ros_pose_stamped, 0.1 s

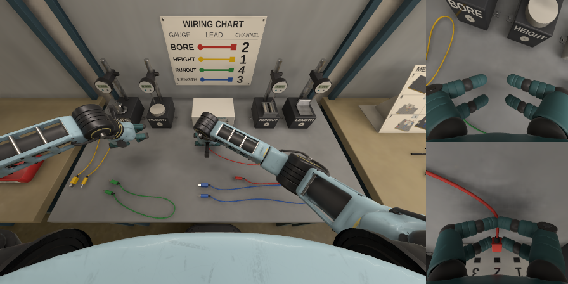R 510 23 14, 31 0 -95, 0 100 0, 0, tips 19 -4 107, 19 6 108, -19 12 108, -19 -13 108. L 456 308 126, 41 7 -91, 30 -95 6, 26, tips 19 21 109, 19 -21 109, -19 -21 109, -19 21 109. Base. Head 0 57. Camera 123 2 618, 54 0 -84, 0 -100 0
right_pose: {position: {x: 0.5099, y: 0.0229, z: 0.0138}, orientation: {x: 0.003, y: 0.987, z: 0.001, w: 0.158}}
right_gripper: {position: 0.0000}
right_thumb: {thumb_x: 0.0186, thumb_y: -0.0042, thumb_z: 0.1074}
right_index: {index_x: 0.0186, index_y: 0.0058, index_z: 0.1079}
right_middle: {middle_x: -0.0186, middle_y: 0.0124, middle_z: 0.1078}
right_ring: {ring_x: -0.0186, ring_y: -0.0128, ring_z: 0.1083}
left_pose: {position: {x: 0.4563, y: 0.3075, z: 0.1262}, orientation: {x: -0.965, y: -0.156, z: -0.211, w: 0.001}}
left_gripper: {position: 0.0258}
left_thumb: {thumb_x: 0.0186, thumb_y: 0.0209, thumb_z: 0.1093}
left_index: {index_x: 0.0186, index_y: -0.0212, index_z: 0.1090}
left_middle: {middle_x: -0.0186, middle_y: -0.0209, middle_z: 0.1091}
left_ring: {ring_x: -0.0186, ring_y: 0.0210, ring_z: 0.1093}
base: {forward: 0.0000, left: 0.0000, turn_left: 0.000}
head: {pan: -0.002, tilt: 0.999}

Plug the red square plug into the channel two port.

right_pose: {position: {x: 0.5248, y: 0.0228, z: 0.0151}, orientation: {x: -0.002, y: 0.988, z: 0.001, w: 0.157}}
right_thumb: {thumb_x: 0.0186, thumb_y: 0.0075, thumb_z: 0.0966}
right_index: {index_x: 0.0186, index_y: -0.0120, index_z: 0.0902}
right_middle: {middle_x: -0.0186, middle_y: -0.0064, middle_z: 0.0905}
right_ring: {ring_x: -0.0186, ring_y: 0.0064, ring_z: 0.0899}
left_pose: {position: {x: 0.4562, y: 0.3075, z: 0.1261}, orientation: {x: -0.965, y: -0.156, z: -0.211, w: 0.001}}
left_gripper: {position: 0.0261}
left_thumb: {thumb_x: 0.0186, thumb_y: 0.0210, thumb_z: 0.1093}
left_index: {index_x: 0.0186, index_y: -0.0214, index_z: 0.1091}
left_middle: {middle_x: -0.0186, middle_y: -0.0209, middle_z: 0.1094}
left_ring: {ring_x: -0.0186, ring_y: 0.0211, ring_z: 0.1093}
base: {forward: 0.0001, left: -0.0001, turn_left: 0.000}
head: {pan: -0.004, tilt: 0.998}
